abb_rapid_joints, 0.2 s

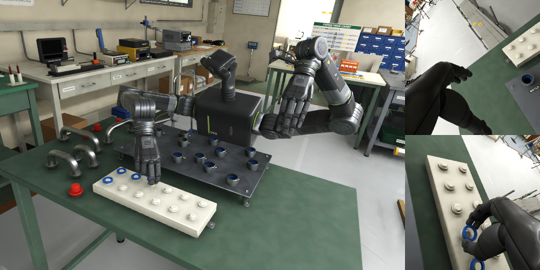R joints 124 24 -91 75 98 -63 8, 653 -29 910, 1 0 -100, 71 71 0, 25, tips 15 27 124, 24 67 125, 6 67 125, -9 40 61, -20 39 55. L joints 155 56 -82 91 97 -107 36, 473 315 1135, 0 0 -100, -100 0 0, 96, tips 15 12 123, 21 -106 124, 4 -106 125, -13 -107 122, -28 -104 102. Torso joints 105. Base. Camera 1240 398 1411, -83 -37 -43, -44 89 8
T_ROB_R: MoveAbsJ [124.3,24.1,-90.8,75.4,98.4,-62.7,8.0], vmax, fine, tool0;
T_ROB_R: g_MoveTo 25.4;
T_ROB_R: Set_thumb [15.2,26.6,123.8];
T_ROB_R: Set_index [23.7,66.7,124.9];
T_ROB_R: Set_middle [6.0,67.4,124.8];
T_ROB_R: Set_ring [-9.4,40.1,60.8];
T_ROB_R: Set_little [-20.4,39.0,54.6];
T_ROB_L: MoveAbsJ [155.2,56.1,-81.6,90.9,96.7,-107.2,36.3], vmax, fine, tool0;
T_ROB_L: g_MoveTo 96.0;
T_ROB_L: Set_thumb [15.1,12.0,123.1];
T_ROB_L: Set_index [21.1,-105.7,124.2];
T_ROB_L: Set_middle [4.0,-106.2,125.3];
T_ROB_L: Set_ring [-12.5,-106.9,121.5];
T_ROB_L: Set_little [-28.1,-104.4,102.2];
Set_torso [104.8];
Set_base [0.0,0.0,0.0];

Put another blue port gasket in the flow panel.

T_ROB_R: MoveAbsJ [127.9,27.8,-89.4,81.7,102.2,-65.5,7.0], vmax, fine, tool0;
T_ROB_R: g_MoveTo 10.5;
T_ROB_R: Set_thumb [15.3,34.3,122.2];
T_ROB_R: Set_index [22.8,62.3,123.7];
T_ROB_R: Set_middle [6.0,62.3,123.1];
T_ROB_R: Set_ring [-9.5,40.2,58.5];
T_ROB_R: Set_little [-20.4,39.0,52.9];
T_ROB_L: MoveAbsJ [155.4,56.0,-81.5,90.8,96.7,-107.4,36.4], vmax, fine, tool0;
Set_torso [103.9];
